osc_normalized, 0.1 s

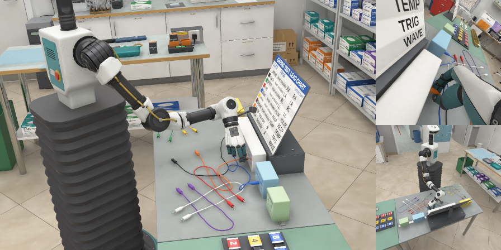R 418 -523 37, 9 -7 -99, -55 -84 1, 5, tips 14 35 124, 23 57 126, 8 54 125, -10 40 59, -21 40 54. Base. Camera -673 -1648 969, 53 72 -44, 79 -61 -6

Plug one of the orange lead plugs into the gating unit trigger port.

[0.017, -0.004, 0.000, 0.000, -0.004, 0.000, 1.00, 0.000, 0.000, 0.000, 0.000, 0.000, 0.000, 0.000, 0.000, 0.000, 0.000, 0.000, 0.000, 0.000, 0.000, 0.000, 0.000, 0.000, 0.000]
